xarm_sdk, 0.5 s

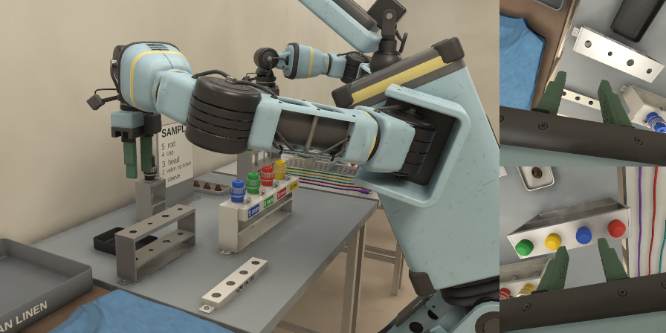R 513 -386 240, 0 1 -100, -15 -99 -1, 41. L 556 307 247, 0 0 -100, 1 -100 0, 44. Base. Camera 42 1107 501, 32 -91 -26, -94 -33 2
right.set_servo_cartesian([513.4, -385.6, 239.9, -179.6, 0.1, -8.8])
right.set_gripper_position(313)
left.set_servo_cartesian([556.5, 307.1, 246.5, -179.9, 0.1, 0.5])
left.set_gripper_position(341)
base.move(0.0, 0.0, 0.0)

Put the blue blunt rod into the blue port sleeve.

right.set_servo_cartesian([510.8, -386.5, 186.9, -179.7, 0.2, -8.9])
left.set_servo_cartesian([556.5, 307.0, 246.3, -179.9, 0.1, 0.5])
base.move(-0.1, -0.1, 0.0)
